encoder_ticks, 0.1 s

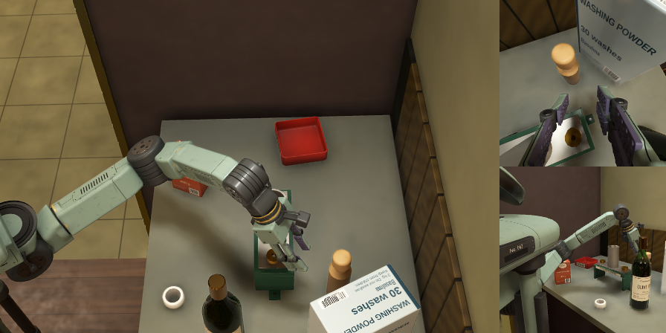R joints -4 100 59 80 96 97 -23, 726 -395 193, 27 -37 -89, -81 -58 -1, 42. Torso joints 602. Base. Camera 300 -946 1442, 30 52 -80, 84 -55 -4
2007,3186,2721,2963,3146,3150,1790,42,602,0,0,2048

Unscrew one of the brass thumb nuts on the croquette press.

2020,3202,2732,2912,3086,3201,1886,42,604,0,0,2048
